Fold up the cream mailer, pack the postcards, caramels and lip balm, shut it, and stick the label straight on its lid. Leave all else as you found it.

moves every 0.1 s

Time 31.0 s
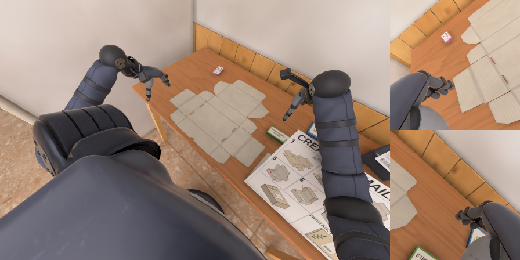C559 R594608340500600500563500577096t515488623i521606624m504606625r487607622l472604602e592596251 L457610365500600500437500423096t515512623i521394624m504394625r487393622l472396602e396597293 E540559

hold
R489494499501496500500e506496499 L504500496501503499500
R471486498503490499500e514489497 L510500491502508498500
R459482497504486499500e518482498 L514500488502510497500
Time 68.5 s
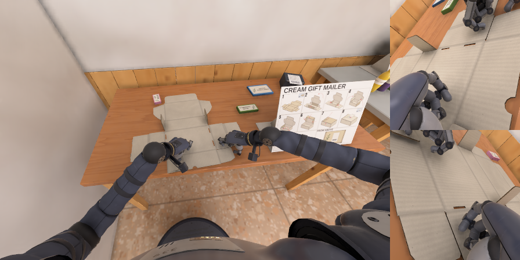C551 R539647340492600506417490555031t515515607i516578608m506543575r490540566l479539559e624579279 L486644330505599509445510417030t515484607i516422608m506457575r490460566l478461559e418626252 E493551

R497501501 Lt506502501
hold
Rt503501499
R498501502
R497496502 Lt506502501
R496490501t503502499
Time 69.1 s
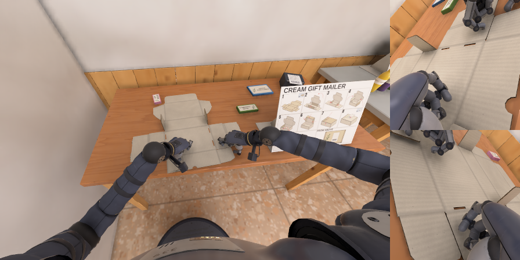C551 R539646340492600506417490555031t514515607i516578608m506543575r490540566l479539559e624579279 L486644330505600509445510417030t515484607i516422608m506457575r490460566l478461559e418626252 E493551

R494486501500501501500 Lt507502501
R493485501t504502499
R490483500e500495504
R487483500t505502498e499496506
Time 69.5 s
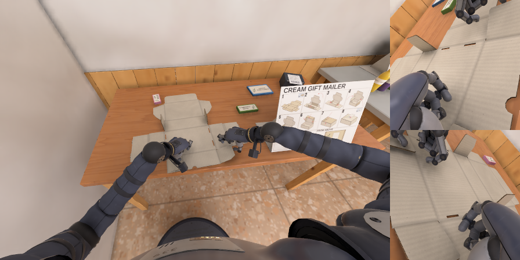C551 R538640340492599506417490555031t514515607i516578608m506543575r490540566l479539559e625577280 L486644330505599509445510417030t515484607i516422608m506457575r490460566l478461559e418626252 E493551

R484484499t505503498 Lt507502500
R481486498
R478488498t505502499
R476492498
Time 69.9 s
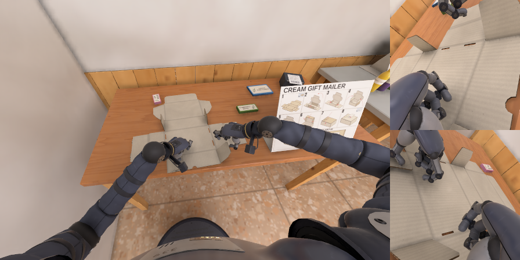C551 R531631339492599506417490555028t517518606i516578608m506543575r490540566l479539559e623577283 L486644330505599509445510417030t516484607i516422608m506457575r490460566l478461559e418626253 E493551

R476499498
R476504498
R476510497t500498500 Lt507503501
R475515497t499497501
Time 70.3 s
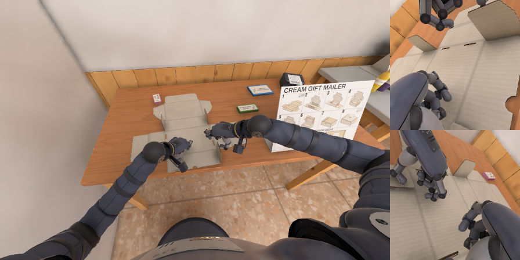C551 R520629337491599506417489555026t520520605i516578608m506543575r490540566l479539559e618582288 L486644331505599509445510417029t516483607i516422608m506457575r490460566l478461559e419626253 E493551

R475519497t497495501
R474516498t497496501 Lt507504501
R476518497
R479521497t498498500 L502511499t506503500
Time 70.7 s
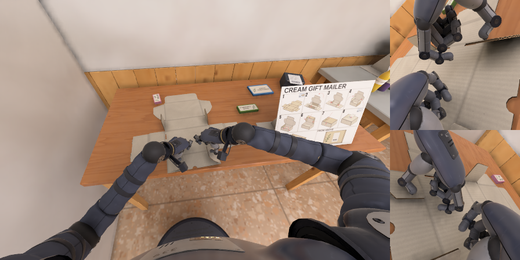C551 R509636334491599505417490556031t516515607i516578608m506543575r490540566l479539559e609591292 L486644330505599509445510417030t516484607i516422608m506457575r490460566l478461559e418626252 E493551

R485522499 L497495498
R490520500 L491476497
R493518498t500500499i500501500 L486459497t501502500
R495511497 L477457496t497500500
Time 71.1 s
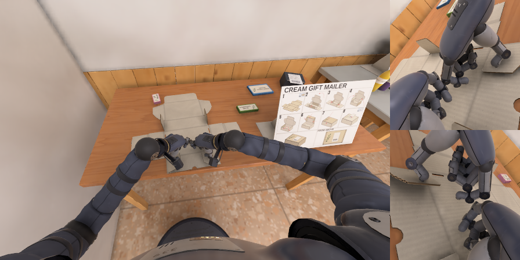C551 R504644333490599506418489556031t514515607i516578607m506543575r490540566l479539559e604596291 L482634328506599508445510417032t522486607i516422608m506457575r490460566l478461559e415624254 E493551

R504493499t501500500 L465469496t495498500
R511472502t503499500 L458481498t495498499
R518458506e518471504 L454490499
R519459507500498499500t501500500e516470505 L452496499
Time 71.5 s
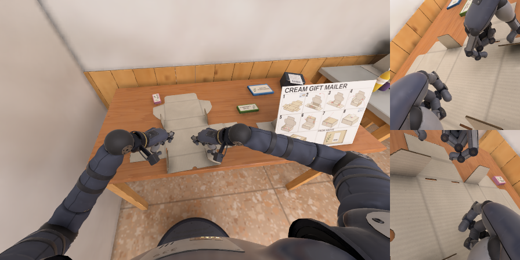C551 R509634334491599506418490556030t516515607i516578607m506543575r490540566l479539559e609589291 L465625327506599509445511417030t517484607i516422608m506457575r490460566l478461559e403619251 E493551

R504470515498494497500 L453502504t499500500
R485484525497490495500 L454508510
R472500530497488494500 L456514517
R467513529497488495500 L459519520e489493492
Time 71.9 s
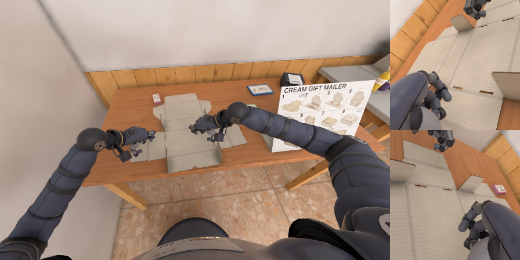C551 R505626343497600502410497544030t516515607i516578607m506543575r490540566l479539559e601585302 L444628331506599509445510417030t516484607i516422608m506457575r490460566l478461559e391613244 E493551

R468524523498491497500 L462520522e494496497
R472531518500493499500 L463521523
R478532513501495500500 L465521522
R484528509501497500500 L469522519
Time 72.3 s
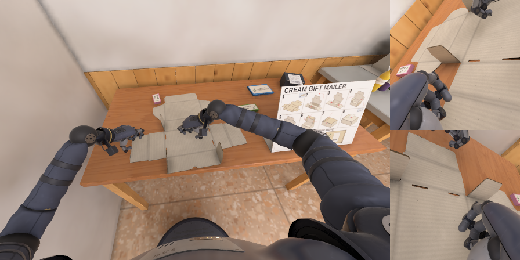C551 R492638352500600499406501533030t516515607i516578607m506543575r490540566l479539559e586589309 L428637340506599508445510417030t516484607i516422608m506457575r490460566l479461559e389611244 E493551

R491522504 L480523512
R497518501 L491522505
R500515500 L499516500
R500513500 L503510500
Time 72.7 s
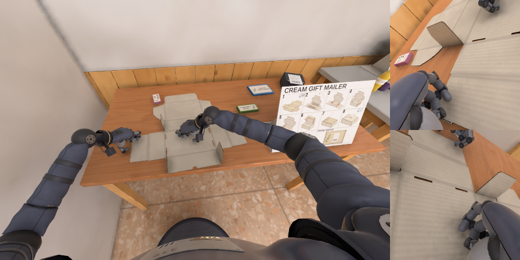C551 R490646353500600500405500533030t516515607i516578607m506543575r490540566l479539559e582593309 L422646344506599508445510417030t516484607i516422608m506457575r490460566l478461559e389611244 E493551

R500509499 L506506501
L508502502
L506502502
hold
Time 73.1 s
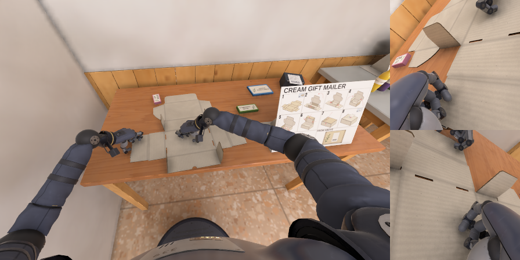C551 R489647353500600501405500533030t516516607i516578607m506543575r490540566l479539559e582593309 L424647345505599509445510417031t514485607i516422608m506457575r490460566l479461559e391612245 E493551

Lt502499500
L503502502
R501508500 Lt503499500
R501510500i500500501 L503501502
R501511500 L504499502
L504497502
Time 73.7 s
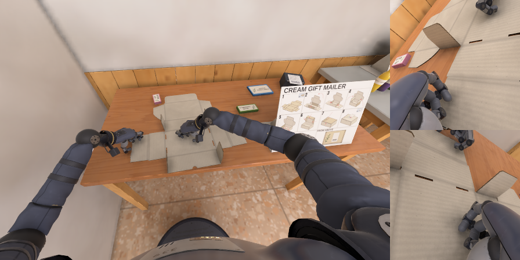C551 R490647354500600501405500533030t516516607i516578607m506543575r490540566l479539559e582593309 L424646345505599509445510417031t514485608i516422608m506457575r490460566l479461559e391612246 E493551

Rt500501500 L504494502t504498499
L504492502
L505491503t505497498
L507489503
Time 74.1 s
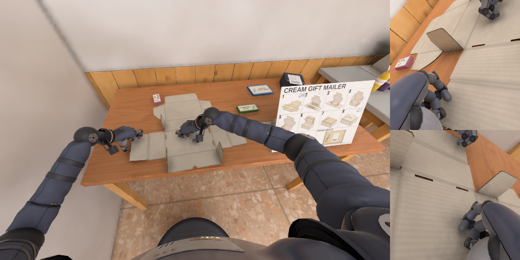C551 R490647354500600501405500533029t516516607i516577607m506543575r490540566l479539559e582593309 L425643345505599509445510417031t514485608i516422608m506457575r490460566l479461559e390612247 E493551

L509487503
R501511499i499501501 L511487503500500499500t505497498
L509487503t501500499
R500511499t499499500i499501501 L507486503500501500500t498502500
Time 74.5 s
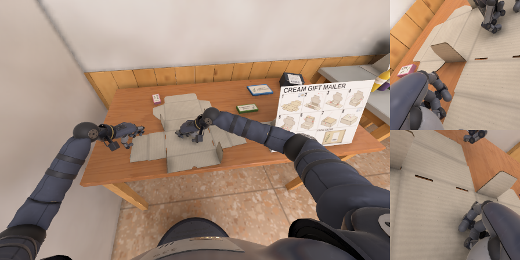C551 R489647354500600501405500533028t516517607i516577607m506543575r490540566l479539559e581593309 L428636345506599509444511418028t519482606i516422608m506457575r490460566l479461559e390611249 E493551

L509487503500502500500t497502501
Rt500498501 L513489503499506500500
Ri499502502 L515490502499511500500
L517492502500515500500
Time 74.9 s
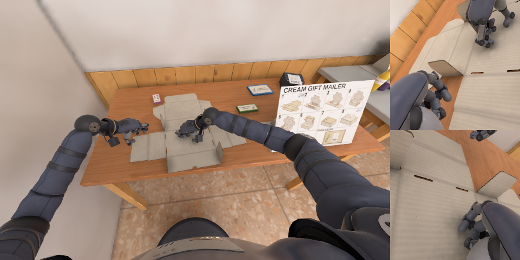C551 R489647354500600501406500533029t516516607i516577607m506543575r490540566l479539559e581593309 L434631346507599508435510425030t516484607i516422608m506457575r490460566l478461559e390609253 E493551

L517493501500518500500
Ri499503501 L518496501500519500500
L517500501500519499500
Ri499504501 L514505500499518499500
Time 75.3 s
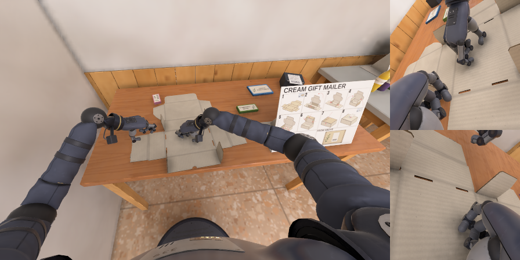C551 R489647354500600501406500533029t516516607i516577607m506543575r490540566l479539559e581593309 L442630345509599506416511447030t516484607i516422608m506457575r490460566l479461559e392608260 E493551

L511508499499516500500
L506506500500510500500
Rt500498500
hold
R502512499 L500502502
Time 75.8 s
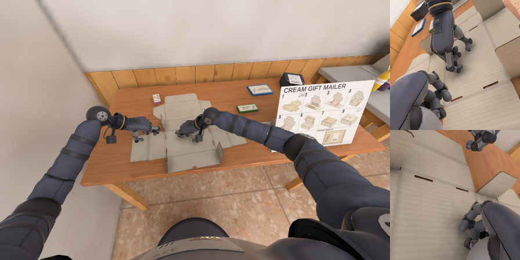C551 R489647354500600501405500533029t516516607i516577607m506543575r490540566l479539559e581593309 L445631345509599505410511458030t516484607i516422608m506457575r490460566l479461559e394607264 E493551

Ri499504502 L498502502
L489501501499493500500
Rt501498501 L479500501499485500500
L475500501500482500500
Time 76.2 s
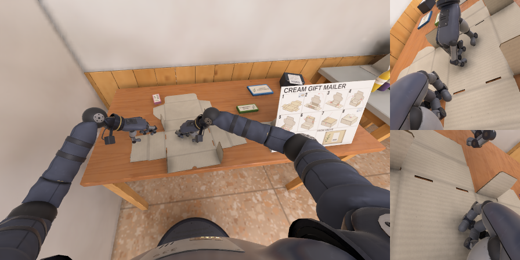C551 R489647354500600501405499533029t516516607i516578607m506543575r490540566l479539559e581593309 L440631345509599505415510448030t516484607i516422608m506457575r490460566l479461559e392607260 E493551

L475501501500482500500
L475505501500482500500e494504481
L474511501500483500500
L474520501500484500500
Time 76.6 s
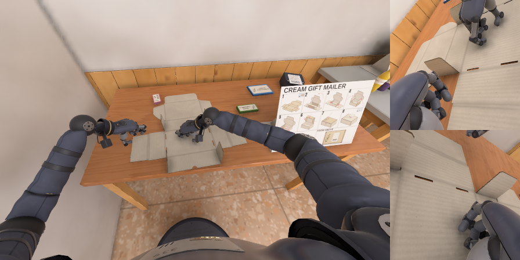C551 R489647354500600501405499532029t516516607i516578608m506543575r490540566l479539559e582593309 L429633345507599508433511427030t516484607i516422608m506457575r490460566l478461559e388608252 E493551

L477526501500485500500
R501512499 L485528500500490501500
L493525500500496501500
Rt501498500 L499519502
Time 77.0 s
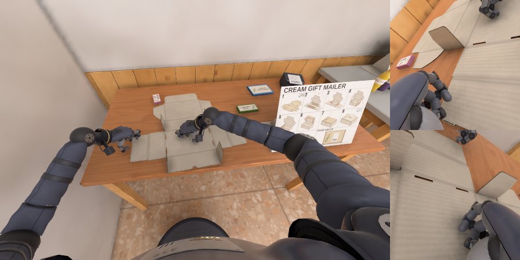C551 R489647354500600501405500533030t516516607i516578608m506543575r490540566l479539559e581593309 L422644344506599509445511417030t516484607i516422608m506457575r490460566l479461559e389611245 E493551

L502512502
L505507502
L508503503
hold
